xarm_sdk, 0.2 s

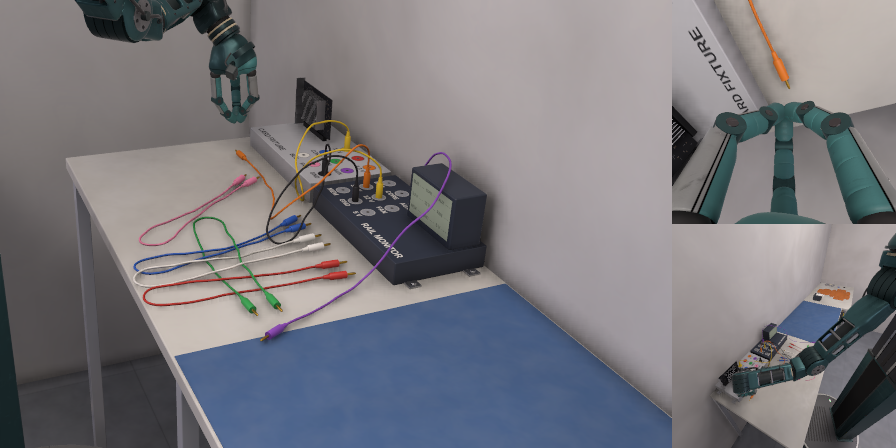R 575 89 84, 9 -3 -100, -25 97 -5, 0, tips 0 -7 153, 7 4 153, -7 4 153. Base. Camera -589 -1072 677, 71 54 -45, 63 -77 6
arm.set_servo_cartesian([574.9, 88.9, 83.5, -177.2, 4.4, -165.3])
arm.set_gripper_position(0)
arm.move_thumb(0.0, -7.0, 153.3)
arm.move_index(6.8, 3.9, 153.4)
arm.move_middle(-7.2, 4.2, 153.0)
base.move(0.0, 0.0, 0.0)

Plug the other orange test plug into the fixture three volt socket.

arm.set_servo_cartesian([576.0, 94.3, 69.1, -177.4, 4.6, -165.4])
arm.move_thumb(0.0, -1.9, 150.9)
arm.move_index(1.1, 0.4, 150.1)
arm.move_middle(-1.7, 1.4, 150.1)
base.move(-0.1, 0.0, 0.0)
